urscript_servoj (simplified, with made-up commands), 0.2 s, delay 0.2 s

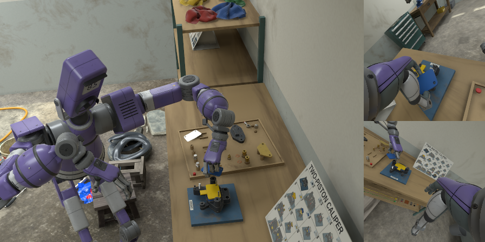R joints 130 42 -65 111 -88 81 -156, 481 -54 1089, 0 1 -100, 67 74 0, 96, tips 15 -12 123, 21 106 124, 4 106 125, -13 107 122. L joints -27 98 61 98 120 -67 -52, 467 366 933, -1 5 -100, -48 88 5, 30, tips 15 -16 109, 16 -78 110, 6 -45 63, -10 -43 56. Torso joints 344. Base. Camera 1479 -371 2014, -71 43 -55, 56 83 -7
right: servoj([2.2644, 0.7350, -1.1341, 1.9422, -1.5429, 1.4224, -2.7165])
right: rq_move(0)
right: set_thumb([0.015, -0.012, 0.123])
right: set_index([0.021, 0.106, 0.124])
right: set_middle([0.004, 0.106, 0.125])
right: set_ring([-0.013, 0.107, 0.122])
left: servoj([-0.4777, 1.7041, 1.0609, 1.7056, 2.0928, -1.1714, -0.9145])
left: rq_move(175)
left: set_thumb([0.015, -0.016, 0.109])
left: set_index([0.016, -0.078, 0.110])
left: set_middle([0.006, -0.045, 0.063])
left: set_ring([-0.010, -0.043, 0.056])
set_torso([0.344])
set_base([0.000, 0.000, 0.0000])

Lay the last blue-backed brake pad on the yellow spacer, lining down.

right: servoj([2.2635, 0.7361, -1.1337, 1.9429, -1.5422, 1.4217, -2.7167])
left: servoj([-0.6618, 2.0339, 1.1757, 1.3455, 2.3361, -1.4696, -1.5504])
left: rq_move(214)
left: set_thumb([0.015, -0.024, 0.108])
left: set_index([0.017, -0.070, 0.108])
set_base([0.000, 0.000, -0.0001])
